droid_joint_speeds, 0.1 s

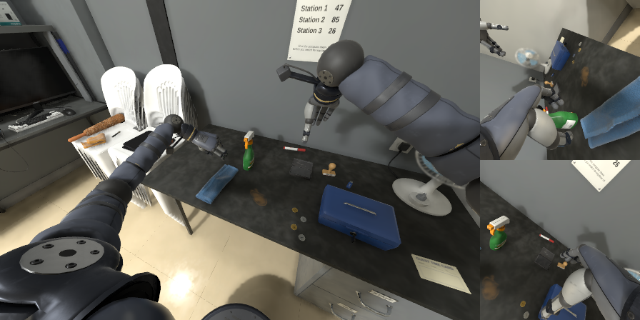R joints 96 9 -70 80 57 -97 63, 610 21 380, 0 0 -100, 100 0 0, 96, tips 15 -12 123, 21 106 124, 4 106 125, -13 107 122, -28 104 102. L joints 41 50 -20 73 98 -81 -97, 600 362 170, 44 -14 -89, 3 99 -14, 54, tips 15 -12 124, 24 -82 125, 6 -81 126, -10 -40 66, -21 -39 60. Torso joints 637. Camera 127 34 637, 69 31 -66, 41 -91 0

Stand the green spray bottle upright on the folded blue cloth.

[0.00, 0.00, 0.00, 0.00, 0.00, 0.00, 0.00, 0.00, 0.000, 0.000, 0.000, 0.000, 0.000, 0.000, 0.000, 0.000, 0.000, 0.000, 0.000, 0.000, 0.000, 0.000, 0.000, 0.36, -0.02, -0.05, 0.38, -0.26, 0.04, 0.50, 0.44, 0.000, 0.000, 0.000, 0.000, 0.000, 0.000, 0.000, 0.000, 0.000, 0.000, 0.000, 0.000, 0.000, 0.000, 0.000, 0.000]
